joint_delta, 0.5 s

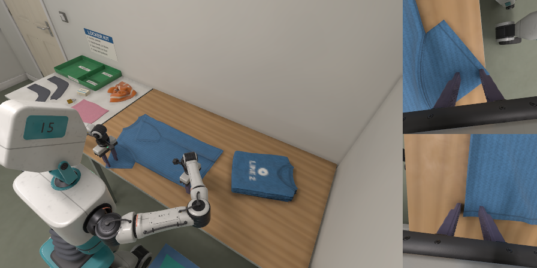R joints 92 48 -101 94 -90 80 -45, 494 -257 14, 1 0 -100, 100 3 1, 44. L joints 97 60 -107 124 -93 79 -24, 370 245 15, 1 0 -100, -100 -3 -1, 47. Torso joints 292. Base. Camera -64 -680 1129, 60 39 -70, 56 -83 2

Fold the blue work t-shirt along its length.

R496487500475505503487483 L497490501481504500491490
